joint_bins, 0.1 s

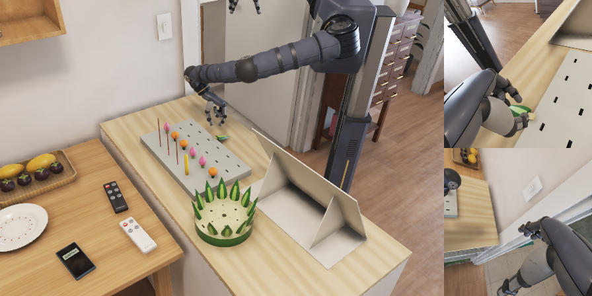R joints 145 56 -112 136 92 -78 78, 402 -181 455, 0 0 -100, 100 0 0, 96, tips 15 -12 123, 21 106 124, 4 106 125, -13 107 122, -28 104 102. L joints 73 11 -101 51 97 -108 -128, 501 169 97, 0 38 -92, 100 3 2, 10, tips 16 -28 123, 16 -63 123, 6 -44 72, -10 -40 64, -21 -39 58. Torso joints 821. Base. Camera 411 1485 959, 4 -80 -60, -100 -6 2

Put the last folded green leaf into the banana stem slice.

128 128 128 128 128 128 128 255 128 128 128 128 128 128 128 128 128 128 128 128 128 128 128 128 123 122 132 120 126 127 76 128 128 128 128 128 128 128 128 128 128 128 128 128 128 128 128 128 128 128
